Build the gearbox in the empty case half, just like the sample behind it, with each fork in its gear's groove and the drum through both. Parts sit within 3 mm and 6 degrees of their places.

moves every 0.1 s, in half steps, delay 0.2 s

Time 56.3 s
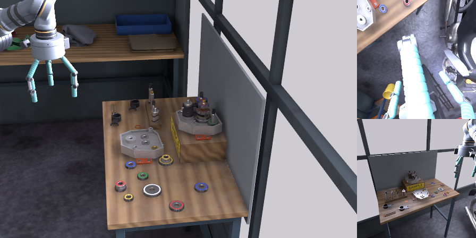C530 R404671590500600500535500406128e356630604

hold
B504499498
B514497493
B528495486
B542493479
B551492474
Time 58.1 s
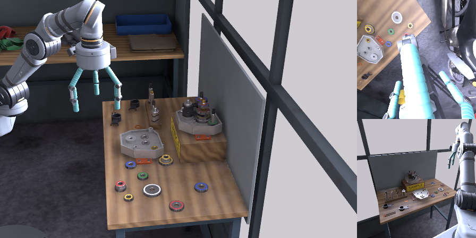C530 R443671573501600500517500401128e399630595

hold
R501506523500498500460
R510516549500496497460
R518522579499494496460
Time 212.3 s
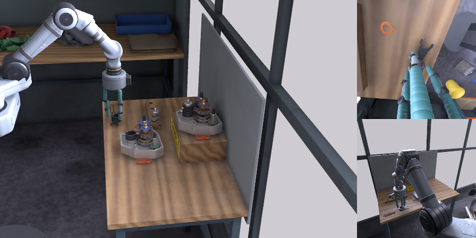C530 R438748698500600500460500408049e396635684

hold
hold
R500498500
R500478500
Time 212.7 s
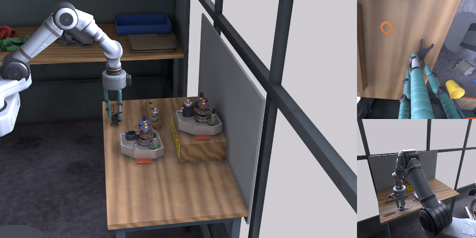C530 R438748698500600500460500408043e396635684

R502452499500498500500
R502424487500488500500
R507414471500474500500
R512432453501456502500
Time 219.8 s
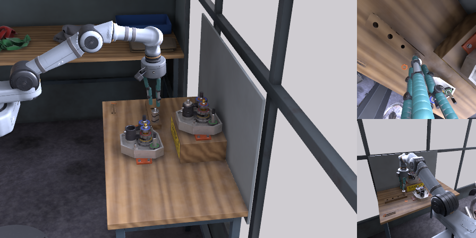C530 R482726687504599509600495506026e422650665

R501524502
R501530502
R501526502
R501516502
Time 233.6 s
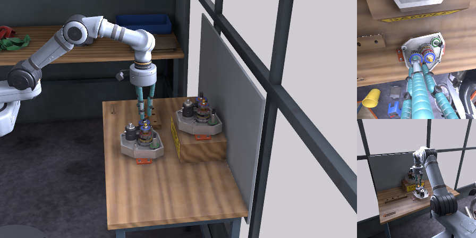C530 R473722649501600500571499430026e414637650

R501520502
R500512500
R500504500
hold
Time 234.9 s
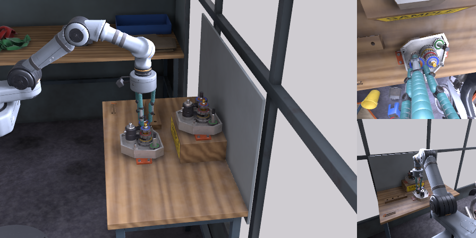C530 R473727649501600500571499430034e415638650

R497446508
R488440520498500501500
R478458542494500502500
R465494570491500505500
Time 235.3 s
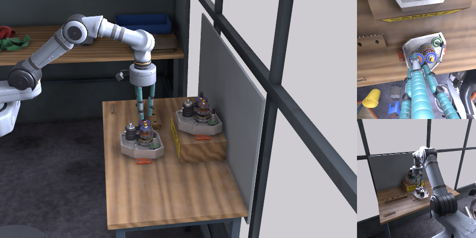C530 R472717651501600500571499430034e413635651

R456522587491500505510
R452532591488500505500
R452534588488500505500
R452536591488500505500
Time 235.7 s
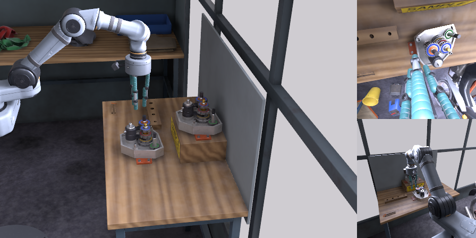C530 R463719668498600493571496430042e408633664

R453536590490500503500
R453536593491500505500
R453534590491500505500
R453534590490500503500
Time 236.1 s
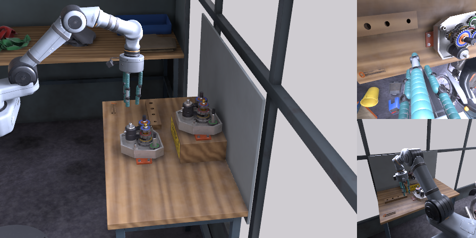C530 R451728691494598484571493430044e405636679

R452536591490500503500
R455536592490500503500
R453536593490500506500
R453536590490500503500
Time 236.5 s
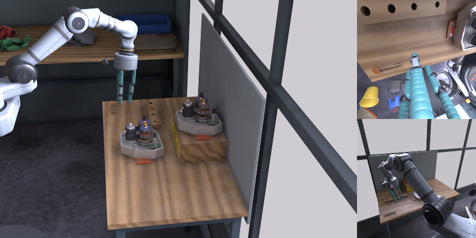C530 R443734708491597476571490431044e403644695

R455534586490500503500
R460530579493500504500
R470524563495500504500
R480516541497500503500
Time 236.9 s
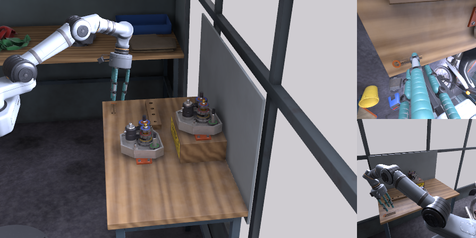C530 R433742727488594469572487431044e400659710

R488510526498500501500
R493506514
R498504507500500500500
hold
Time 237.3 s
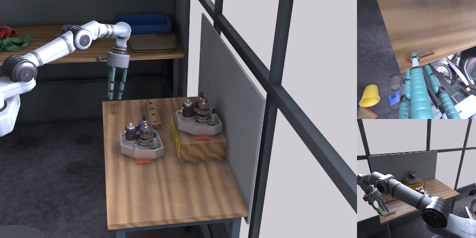C530 R429744734486593467572486432044e399668715

R500500500
hold
hold
hold
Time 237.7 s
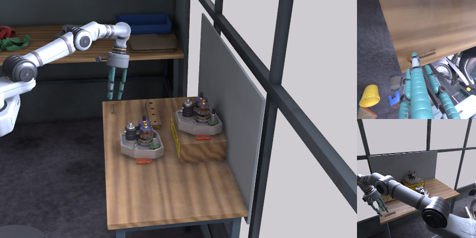C530 R429744734487593467572486432044e399669716

R500504500497498497500
R502508499495494494500
R499512498495494494500
R497516497496496495500
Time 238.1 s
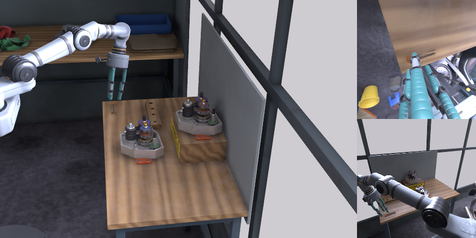C530 R430746734490593464573483434044e398669716

R499520496
R500522497
R500516497
R500510497
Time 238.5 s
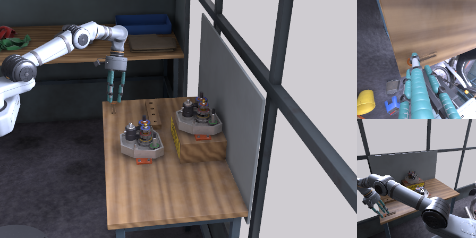C530 R429749733492593463574481435044e397668717

hold
hold
hold
R500500500500500500481
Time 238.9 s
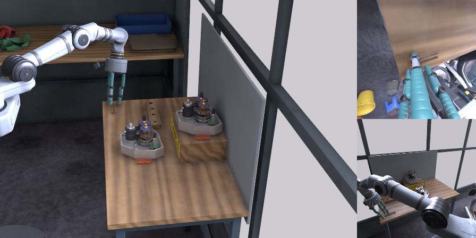C530 R429751733492593463573481435044e398668717

hold
hold
hold
hold
hold
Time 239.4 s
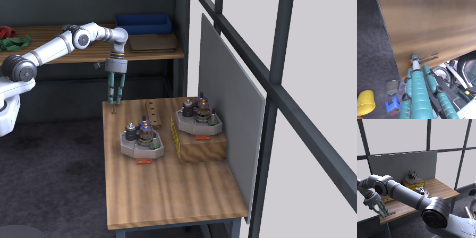C530 R429751733491593463573481435033e398668717

hold
hold
R500486500
R500464500
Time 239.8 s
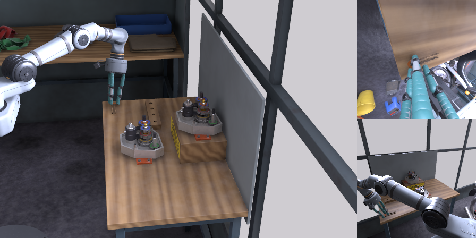C530 R429751733491593463573481435033e398668717

R507440486501500502500
R517426464503500500500
R528432437507500499500
R538452415510500499500e507412431
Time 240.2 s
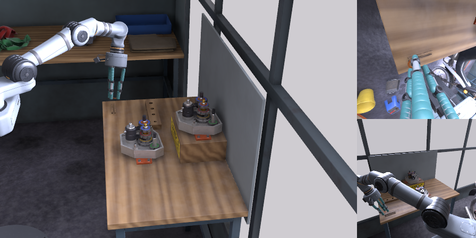C530 R431739730492593465574482435033e398659713

R543468405511500498500e507426428
R544474404511500498500
R543474405510500497500
R543474403511500498500
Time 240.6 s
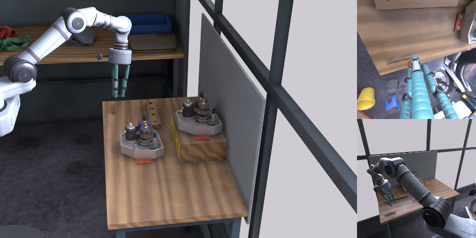C530 R440731710494596473573486434033e399642697

R545474401511500498500
R544476404511500498500
R544476404511500498500
R544474404511500498500
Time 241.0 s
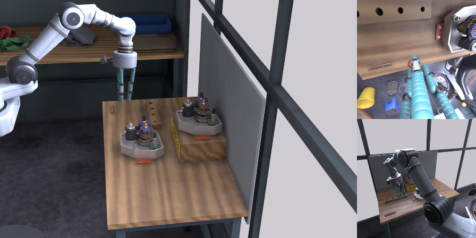C530 R449725689496598482573491433033e401633680

R544474404510502497500
R546474403510502497500
R546474406513500497500
R546474403513500497500
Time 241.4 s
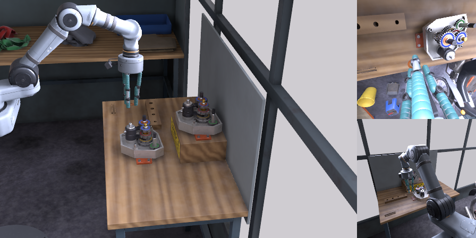C530 R460719665498600492573496431033e405630664

R546474403513500497500
R546476406511500498500
R541488412510500497500
R532510430507500496500
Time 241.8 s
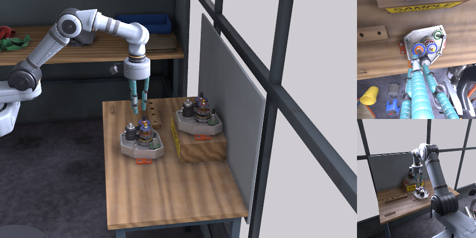C530 R469714646500600500573500431033e411632646

R522524452506500498500
R512532480
R505528493
R500518500
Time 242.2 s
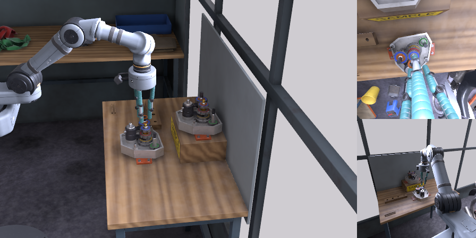C530 R474719635501600505573503432033e415636637

R500508500
hold
hold
hold
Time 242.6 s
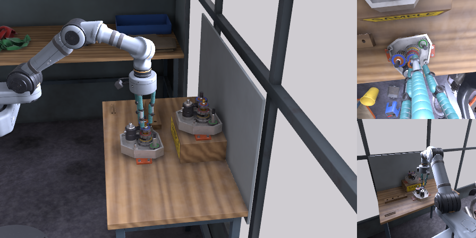C530 R474720635501600505573502432033e415636638

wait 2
R500504500502500499500
R500510500503500497500
R500518500
R498526501
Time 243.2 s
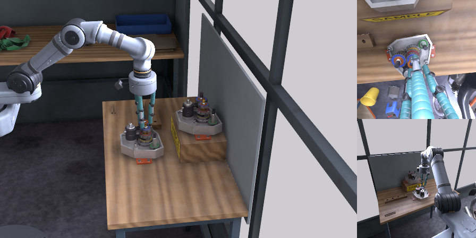C530 R474722635502600506573502432033e415636637

R500526503
R500520500
R502512499
R499512498500500500500
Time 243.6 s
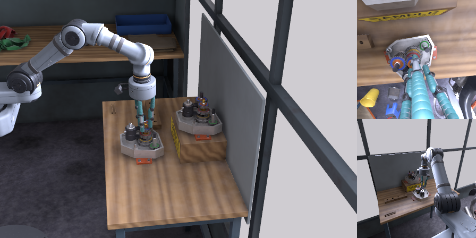C530 R474725636503600506573502432033e415637637

hold
R500510500
hold
R500504500
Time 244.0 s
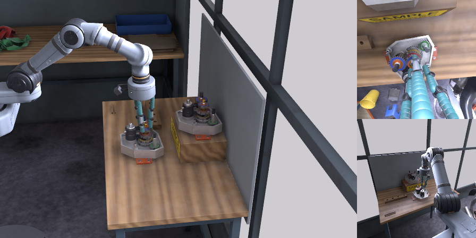C530 R474726636504600507573502432033e415636637

R499498498
R502496499
R502494499
hold
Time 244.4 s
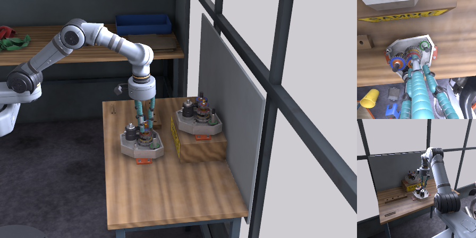C530 R474725635503600506573502432033e415637637

hold
hold
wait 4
R500500500501500502500
R500500500504500505500
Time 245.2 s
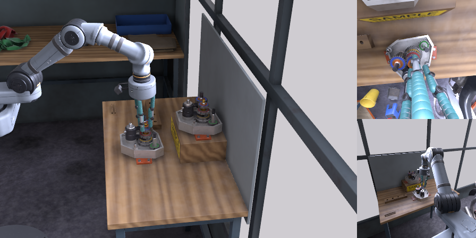C530 R474725635503600506573502432033e415636637

R502504499504500505500
R502508499503500503500
R500510500
R498508501
